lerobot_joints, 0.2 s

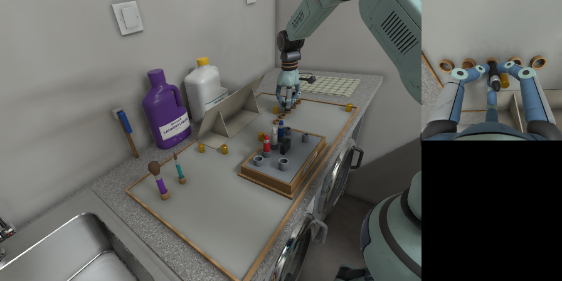R joints 37 39 82 5 54 -97, 455 -345 50, -1 0 -100, 54 84 0, 16, tips 0 -13 147, 16 9 147, -14 8 147. Torso joints 296. Base. Camera 96 469 475, 61 -58 -55, -75 -65 -15
{"j1.pos": 36.7, "j2.pos": 38.9, "j3.pos": 82.4, "j4.pos": 4.7, "j5.pos": 54.2, "j6.pos": -96.7, "grip.pos": 11, "thumb_x.pos": 0.0, "thumb_y.pos": -13.0, "thumb_z.pos": 146.7, "index_x.pos": 16.0, "index_y.pos": 9.4, "index_z.pos": 146.5, "middle_x.pos": -13.7, "middle_y.pos": 8.3, "middle_z.pos": 146.6, "t1.pos": 295.7, "forward.pos": 0.0, "left.pos": 0.0, "turn_left.pos": 0.0}

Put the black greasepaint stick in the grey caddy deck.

{"j1.pos": 36.7, "j2.pos": 38.0, "j3.pos": 82.2, "j4.pos": 4.7, "j5.pos": 55.2, "j6.pos": -96.7, "grip.pos": 0, "thumb_x.pos": 0.0, "thumb_y.pos": -5.2, "thumb_z.pos": 143.4, "index_x.pos": 7.4, "index_y.pos": 4.6, "index_z.pos": 142.3, "middle_x.pos": -5.9, "middle_y.pos": 3.3, "middle_z.pos": 142.4, "t1.pos": 295.7, "forward.pos": 0.0, "left.pos": 0.0, "turn_left.pos": 0.0}
